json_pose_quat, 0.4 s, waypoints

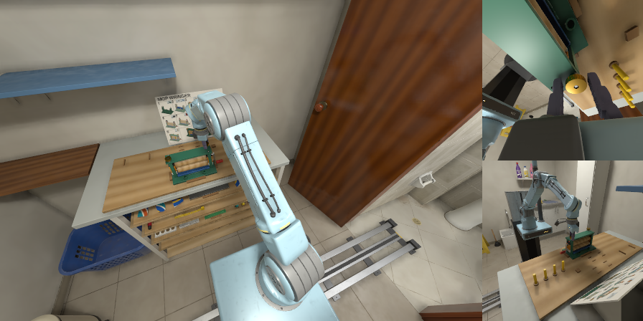R 660 108 1012, 0 0 -100, 93 -38 0, 35. Base. Camera 15 156 1544, 65 -25 -72, -35 -94 0
{"arm": {"position": [0.660, 0.108, 1.012], "rotation": [0.001, 0.829, 0.559, -0.003], "gripper": 0.035}, "base": [0.000, 0.000, 0.000]}

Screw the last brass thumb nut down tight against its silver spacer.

{"arm": {"position": [0.662, 0.102, 1.012], "rotation": [-0.002, 0.737, 0.676, -0.006], "gripper": 0.019}}
